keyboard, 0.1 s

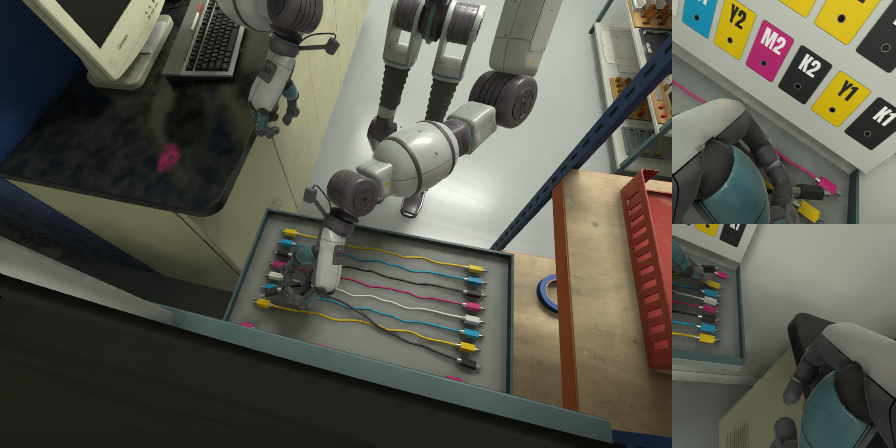R -176 585 574, -2 100 3, -70 0 -71, 6, tips 24 39 133, 27 77 135, 8 54 93. L -158 687 207, -81 55 -21, -35 -16 92, 0, tips 27 -48 133, 28 -65 136, 9 -56 78. Base. Camera 1539, -7 88 46, 100 7 0

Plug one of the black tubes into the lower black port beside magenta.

L> d4 r4 w3 i2 q3 j2
